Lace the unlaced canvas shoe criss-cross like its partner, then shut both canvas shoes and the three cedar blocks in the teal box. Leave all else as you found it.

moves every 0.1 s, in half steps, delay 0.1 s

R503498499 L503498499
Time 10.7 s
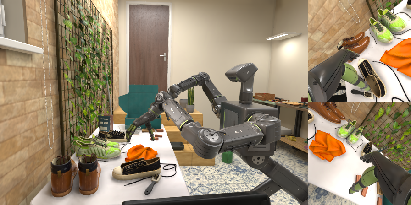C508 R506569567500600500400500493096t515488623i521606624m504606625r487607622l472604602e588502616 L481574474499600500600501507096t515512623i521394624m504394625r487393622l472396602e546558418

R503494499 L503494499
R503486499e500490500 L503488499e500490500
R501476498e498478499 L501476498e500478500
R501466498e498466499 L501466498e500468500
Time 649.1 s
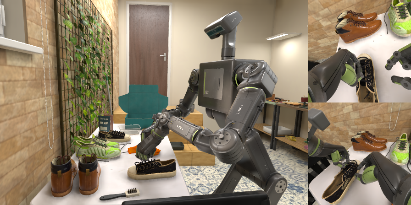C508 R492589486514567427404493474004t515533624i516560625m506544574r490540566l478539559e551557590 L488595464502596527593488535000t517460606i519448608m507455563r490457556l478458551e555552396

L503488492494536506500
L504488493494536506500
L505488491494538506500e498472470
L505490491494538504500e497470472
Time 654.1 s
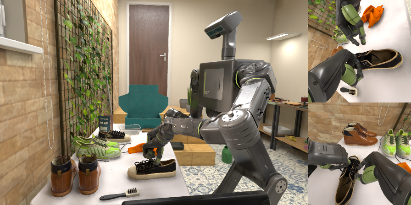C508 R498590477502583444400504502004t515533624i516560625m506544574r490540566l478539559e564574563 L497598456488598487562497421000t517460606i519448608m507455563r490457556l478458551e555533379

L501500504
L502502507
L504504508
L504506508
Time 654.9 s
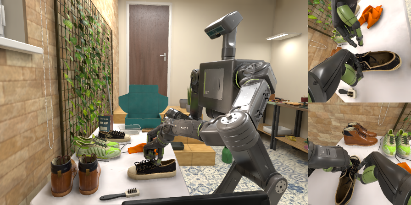C508 R498590477502583444400504502004t515533624i516560625m506544574r490540566l478539559e564574563 L498600458489599488562497421000t517460606i519448608m507455563r490457556l478458551e555535380

L503500497523480493500
L503502497525480496500
L503502497525482496500
L503500497523482495500
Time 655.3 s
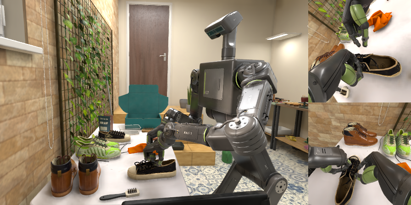C508 R498591477502583444400504502004t515533624i516560625m506544574r490540566l478539559e564574563 L498600458494600504572507431000t517460606i519448608m507455563r490457556l478458551e560538378

L503500499523482493500
L504502499525482494500
L503502497525480496500
L505502498521482494500
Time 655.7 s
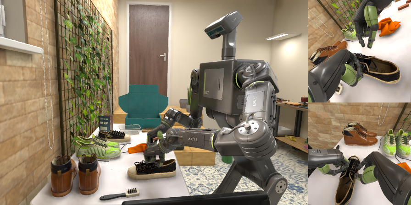C508 R498590477502583444400504502004t515533624i516560625m506544574r490540566l478539559e564574563 L499600458497598522581515444000t517460606i519448608m507455563r490457556l478458551e566540376

L503500499512490496500
L501498503504496499500
L501498503
hold
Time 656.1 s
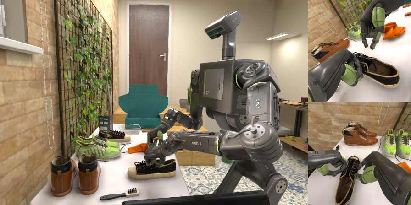C508 R498590477502583444400504502004t515533624i516560625m506544574r490540566l478539559e564574563 L499601458498596529585517451000t517460606i519448608m507455563r490457556l478458551e569542376

hold
hold
hold
hold
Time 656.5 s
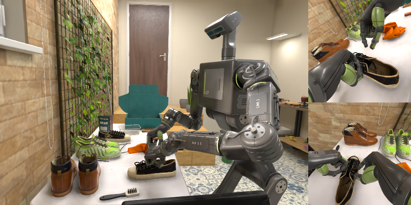C508 R498590477502583444400504502004t515533624i516560625m506544574r490540566l478539559e564574563 L499601458498596529585517451000t517460606i519448608m507455563r490457556l478458551e569542376

R510504491510502497500
R518506479517506493500
R522506474520506492500e484512448
R522506472520506490500e466506457
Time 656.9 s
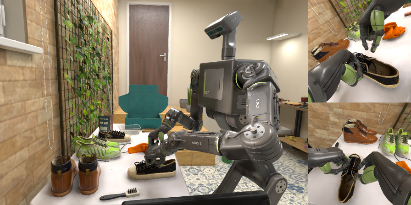C508 R500592474504587451400507505004t515533624i516560625m506544574r490540566l478539559e564575557 L499601459498596529585517451000t517460606i519448608m507455563r490457556l478458551e569542376

R522508474522506491500e457502460
R521508475522506493500e459500459
R518512479518504491500e473502461
R515514480515504493500e488502462
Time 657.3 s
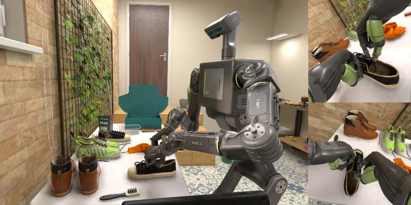C508 R505594468508593465401512510004t515533624i516560625m506544574r490540566l478539559e556576549 L499601458498596529585517451000t517460606i519448608m507455563r490457556l478458551e569542376

R509518486
R501522490
R494518494e491500501
R488510498e479498506
